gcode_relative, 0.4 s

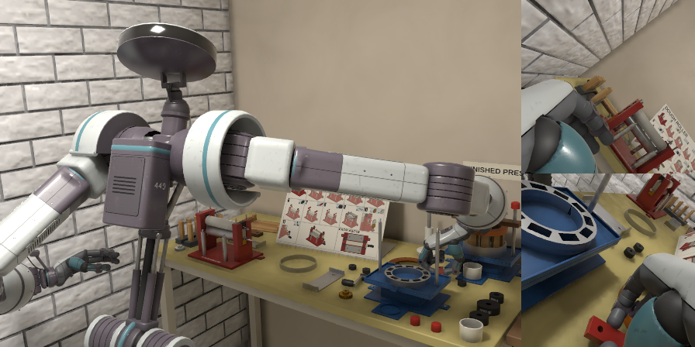R 599 -568 20, -1 4 -100, -16 99 4, 8, tips 24 37 133, 26 75 135, 9 56 79. L 136 369 82, 46 -89 -4, -89 -46 -3, 60, tips 21 -18 153, 30 -98 155, 6 -98 155. Base. Camera -933 -864 675, 84 50 -20, 51 -86 -5

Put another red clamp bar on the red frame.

T1 G91 G1 X-3.0 Y17.0 Z98.5 A-0.2 B-0.3 C-2.1 S0.0
